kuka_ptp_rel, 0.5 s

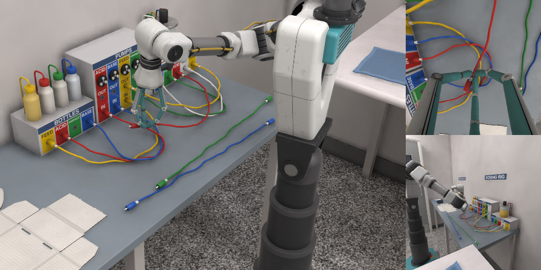R joints 43 36 -61 119 49 -103 -70, 510 -125 875, 12 -2 -99, -73 68 -10, 4, tips 0 -9 200, 8 5 200, -3 7 198. Torso joints 427. Base. Camera -275 1092 1795, 37 -75 -55, -89 -46 3

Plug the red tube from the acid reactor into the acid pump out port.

PTP_REL {A1 -1.36, A2 -1.43, A3 3.87, A4 -4.92, A5 -4.32, A6 1.28, A7 14.00}
GRIP(0.0)
